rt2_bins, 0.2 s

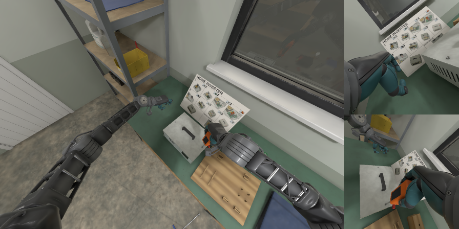R 449 -119 293, 0 2 -100, 98 22 1, 35, tips 3 20 123, 21 68 125, 5 74 125, -13 73 122. L 696 145 139, 23 -25 -94, -62 71 -34, 14, tips 17 -26 106, 17 -68 107, 6 -43 74, -10 -40 66. Base. Head 11 59. Camera 227 14 827, 51 10 -86, 20 -98 0

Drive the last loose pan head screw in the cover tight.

0 128 128 128 128 129 129 201 129 128 128 128 128 128 128 128 128 128 129 128 128 128 128 128 128 128 217 128 128 128 128 128 128 128 128 128 128 128 128 128 128 128 128 128
